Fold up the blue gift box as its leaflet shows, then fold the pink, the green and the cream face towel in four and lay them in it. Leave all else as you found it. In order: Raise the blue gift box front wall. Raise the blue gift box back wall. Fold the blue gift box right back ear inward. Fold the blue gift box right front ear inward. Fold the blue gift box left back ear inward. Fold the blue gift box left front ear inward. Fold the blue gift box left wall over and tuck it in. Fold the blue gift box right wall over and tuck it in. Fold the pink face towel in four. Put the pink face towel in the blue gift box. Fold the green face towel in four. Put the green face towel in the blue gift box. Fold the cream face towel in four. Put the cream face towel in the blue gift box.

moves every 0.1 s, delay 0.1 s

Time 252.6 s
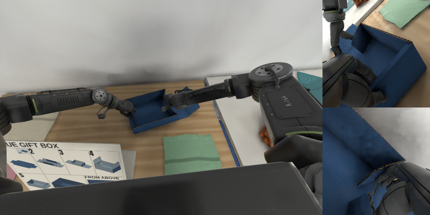C557 R511653351500600500467500595077t512495605i518584605m503584605r490585602l477584588e579567313 L457647331499600500401499485003t513469604i518452605m503454605r490456602l477458591e391565283 E494557

R493500497t505476485i500523485m500516491r500516491l499514488
R492500497t499475480i501526479m500518488r500517487l499513487
R492500497t498481478i501521479m500512491l499508492
R492500497t497488482i501514483m500508494l499506494
R492500497i501506490r500503498
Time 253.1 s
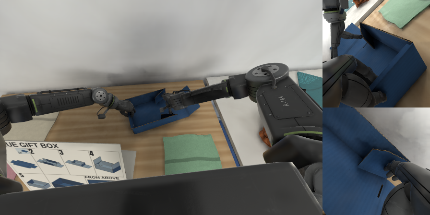C557 R508654350500600500467500594081t512469589i517613587m503608593r490608590l475603572e577568314 L457647331499600500401499485003t513469604i518452605m503454605r490456602l478458590e391565283 E494557

R492500497t503491487i501502496m500501499
R492500497 Lm501505498r501504498
R492500497i501500501
R492500497t507490488i501499503
R492500496t508490488i501498505
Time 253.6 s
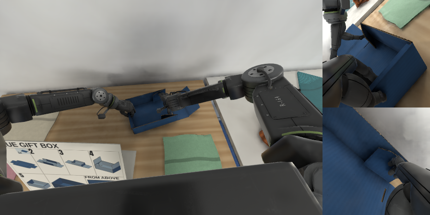C557 R504654349500600500467500594081t506469587i518618579m503611591r490611588l474605570e575569314 L457647331499600500401499485003t513469604i518452605m504454605r490456602l478458590e391565283 E494557

R492501496t509490488i501496506
R492501496t510490488i500494507
R492501497t510490488i500493507
R493501497t509490488i500494505
R493501497i500496503
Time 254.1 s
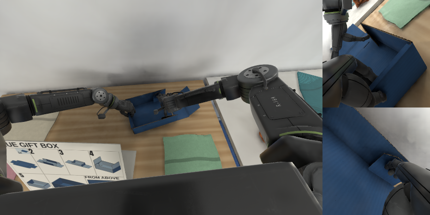C557 R501654348500600500467500594081t515468588i518611588m503611591r490611588l474605570e572570315 L457647331499600500401499485003t513469604i518452605m504453605r490456602l478458590e391565283 E494557

Rt503491489
R497500499i500501500
Rt500491489i500502499
Rt499491490
Rt499491490
